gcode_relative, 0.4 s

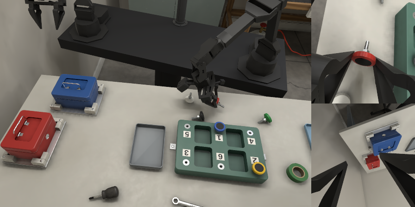R 395 -413 234, 53 13 -84, -16 99 6, 66. L 403 289 43, 3 49 -87, 100 6 7, 38. Camera 1025 224 748, -60 -18 -78, -31 95 2

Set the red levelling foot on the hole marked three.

T2 G91 G1 X52.5 Y-12.4 Z47.3 A-14.5 B-14.5 C18.6 S27.5
